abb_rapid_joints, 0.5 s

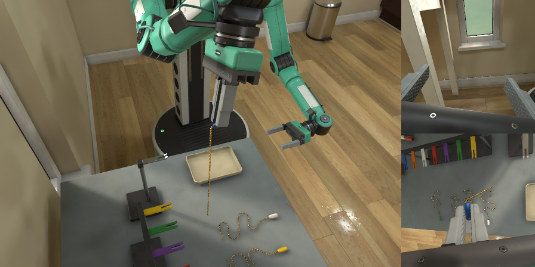R joints 93 13 -29 43 16 -114 94, 818 -340 1191, 29 -29 -91, -95 3 -31, 9. L joints 13 14 -12 72 101 -89 66, 515 100 651, -11 -99 -9, -96 13 -27, 110. Torso joints 560. Camera 1147 -529 1539, -63 29 -72, 41 91 0
T_ROB_R: MoveAbsJ [93.2,12.7,-28.5,42.7,15.5,-114.0,94.3], vmax, fine, tool0;
T_ROB_R: g_MoveTo 8.6;
T_ROB_L: MoveAbsJ [12.6,14.1,-12.2,71.6,101.4,-88.8,66.1], vmax, fine, tool0;
T_ROB_L: g_MoveTo 110.0;
Set_torso [559.9];

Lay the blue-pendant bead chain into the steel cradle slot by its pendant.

T_ROB_R: MoveAbsJ [97.6,22.8,-52.3,50.2,42.4,-115.9,105.6], vmax, fine, tool0;
T_ROB_R: g_MoveTo 0.1;
T_ROB_L: MoveAbsJ [12.6,14.2,-12.2,71.7,101.5,-88.8,66.1], vmax, fine, tool0;
